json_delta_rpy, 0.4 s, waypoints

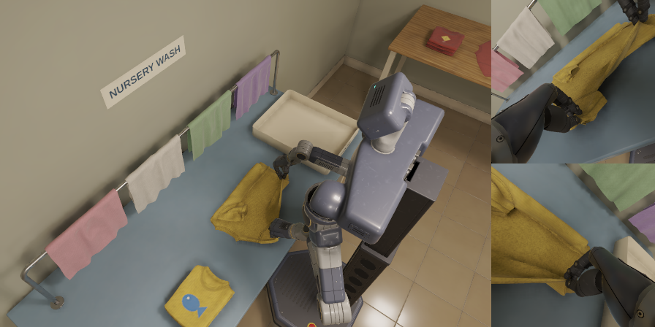R 382 -141 861, -20 0 -98, 98 -1 -20, 0, tips 15 38 125, 25 48 125, 7 48 126, -10 43 56, -22 42 51. L 247 116 840, 15 0 -99, -99 -5 -15, 0, tips 14 -38 125, 25 -47 125, 5 -50 126, -10 -43 56, -22 -42 51. Base. Camera -16 781 2218, 34 -51 -79, -82 -58 3

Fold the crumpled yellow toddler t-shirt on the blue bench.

{"right": {"position": {"x": -31.6, "y": 0.6, "z": 1.6}, "rotation": {"roll": 0.0, "pitch": -8.3, "yaw": 0.0}, "thumb": {"thumb_x": 1.7, "thumb_y": 19.8, "thumb_z": -7.6}, "index": {"index_x": -3.9, "index_y": -8.7, "index_z": -2.9}, "middle": {"middle_x": -2.4, "middle_y": -10.1, "middle_z": -5.8}, "ring": {"ring_x": -0.1, "ring_y": 0.2, "ring_z": -0.2}, "little": {"little_x": 0.7, "little_y": -0.9, "little_z": 0.9}}, "left": {"position": {"x": -6.9, "y": 17.2, "z": 7.1}, "rotation": {"roll": 0.2, "pitch": -1.5, "yaw": -7.1}, "thumb": {"thumb_x": 2.6, "thumb_y": -20.2, "thumb_z": -7.3}, "index": {"index_x": -3.9, "index_y": 8.7, "index_z": -3.5}, "middle": {"middle_x": 0.1, "middle_y": 9.3, "middle_z": -4.7}, "ring": {"ring_x": -0.1, "ring_y": -0.3, "ring_z": -0.1}, "little": {"little_x": 0.6, "little_y": 0.7, "little_z": 0.2}}, "base": {"forward": 0.1, "left": 0.2, "turn_left": 0.0}}
